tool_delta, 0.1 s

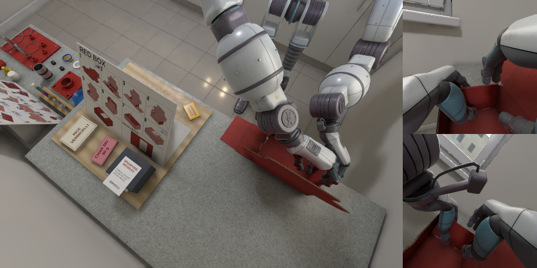R 354 666 131, 24 92 -30, 76 -37 -54, 52, tips 21 22 153, 30 94 155, 6 95 155. L 411 742 138, -34 79 -50, -83 0 55, 34, tips 22 -30 153, 30 -85 155, 6 -85 154. Base. Camera 1620, -2 93 37, 100 2 0

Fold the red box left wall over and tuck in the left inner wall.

R505489482491508512518t500490500i499511500m500510500 L497501503500499500499t500499500i500500500m499500500
